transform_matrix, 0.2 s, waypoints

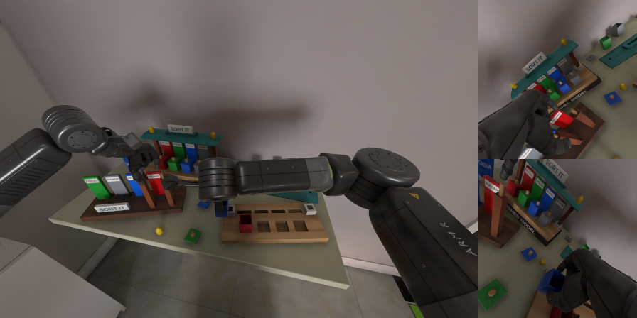R 440 66 104, 1 0 -100, 100 1 1, 21, tips 15 21 124, 15 69 126, 6 44 69, -10 40 61, -21 40 55. L 495 296 172, 0 0 -100, -99 16 0, 40, tips 15 -10 124, 15 -85 125, 7 -44 74, -10 -40 66, -22 -39 59. Base. Camera 121 5 498, 81 2 -58, 3 -100 0
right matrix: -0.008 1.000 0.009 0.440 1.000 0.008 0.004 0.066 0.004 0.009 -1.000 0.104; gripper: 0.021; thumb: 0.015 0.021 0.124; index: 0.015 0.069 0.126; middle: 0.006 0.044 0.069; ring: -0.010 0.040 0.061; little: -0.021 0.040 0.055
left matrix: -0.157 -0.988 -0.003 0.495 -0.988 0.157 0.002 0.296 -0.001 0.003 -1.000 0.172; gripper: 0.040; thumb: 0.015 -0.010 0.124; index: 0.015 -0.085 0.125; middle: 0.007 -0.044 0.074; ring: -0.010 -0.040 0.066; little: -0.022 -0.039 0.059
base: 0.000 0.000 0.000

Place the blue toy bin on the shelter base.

right matrix: 0.001 1.000 0.009 0.428 1.000 -0.001 -0.001 -0.033 -0.001 0.009 -1.000 0.116; gripper: 0.006; thumb: 0.016 0.032 0.122; index: 0.017 0.057 0.123; middle: 0.006 0.044 0.065; ring: -0.010 0.041 0.058; little: -0.021 0.041 0.052
left matrix: -0.159 -0.987 -0.001 0.494 -0.987 0.159 0.000 0.296 0.000 0.001 -1.000 0.172; thumb: 0.015 -0.009 0.124; index: 0.015 -0.084 0.125; little: -0.021 -0.039 0.059
